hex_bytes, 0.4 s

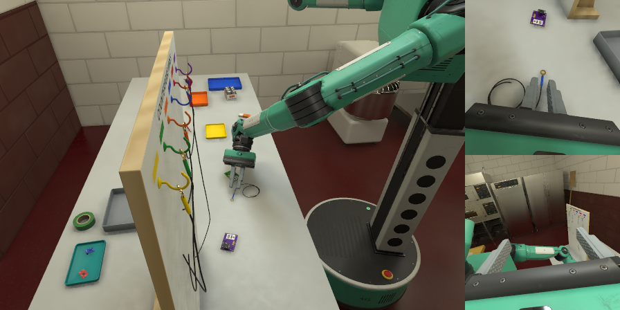R 329 -109 1114, -15 7 -99, -99 1 15, 110. L 5 694 763, -18 60 -78, -98 -1 22, 16. Base. Camera 727, 0 59 80, 100 1 0

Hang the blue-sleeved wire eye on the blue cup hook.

8008008008008008000007D97FB90F800800800D9D800800800
